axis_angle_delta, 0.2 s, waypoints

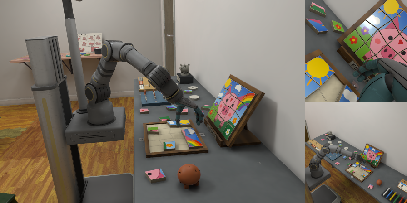R 439 -356 45, 0 1 -100, 100 4 0, 63, tips 13 1 105, 20 77 105, 5 77 105. Base. Camera 259 -1147 420, 6 94 -33, 100 -8 -5

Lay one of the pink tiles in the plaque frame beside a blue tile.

position: 0.4 6.1 0.2; rotation: 0.01 0.00 1.00 2.8; gripper: 6.4; thumb: 0.0 0.0 0.0; index: 0.0 0.0 0.0; middle: 0.0 0.1 -0.1
base: 0.0 0.0 0.0
